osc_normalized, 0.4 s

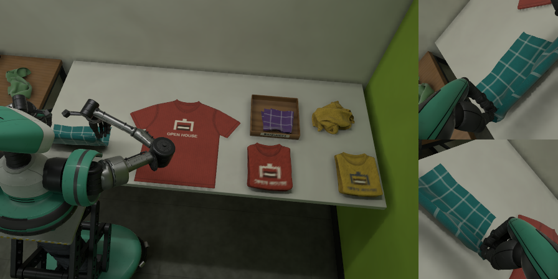R 378 -106 922, -35 -6 -94, 92 17 -35, 0, tips 15 45 123, 22 53 126, 4 49 125, -13 47 121, -28 49 109. L 373 130 919, -34 5 -94, -93 16 34, 0, tips 12 -42 123, 22 -48 125, 9 -53 127, -12 -47 121, -28 -49 109. Base. Camera -512 -664 2262, 57 4 -82, 10 -99 2

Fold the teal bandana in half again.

[-0.040, 0.000, -0.068, -0.005, 0.028, 0.001, 1.00, 0.000, 0.000, 0.000, 0.000, 0.000, 0.000, 0.000, 0.000, 0.000, 0.000, 0.000, 0.000, 0.000, 0.000, 0.000, -0.037, -0.002, -0.064, 0.001, 0.022, 0.001, 1.00, 0.000, 0.000, 0.000, 0.000, 0.000, 0.000, 0.000, 0.000, 0.000, 0.000, 0.000, 0.000, 0.000, 0.000, 0.000, 0.000, 0.000, 0.000]
